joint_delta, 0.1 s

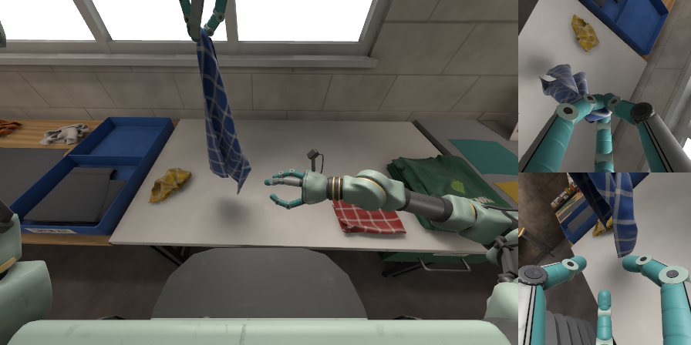R joints 53 57 -71 134 -124 27 -29, 411 -45 1019, 31 89 -34, 31 -43 -85, 50, tips 0 -33 147, 29 16 146, -29 16 146. L joints 138 4 -113 60 164 -141 -21, 547 126 1355, 25 44 -86, 40 76 51, 0, tips 0 5 148, 4 -4 148, -8 -6 149. Torso joints 398. Base. Head 0 49. Camera 104 -2 1430, 66 0 -75, 0 -100 0

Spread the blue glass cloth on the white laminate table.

R500500500500500500500499t500499500i500500500m499500500 L500500500500500500500529t500476485i474517478m529519478 B500500500
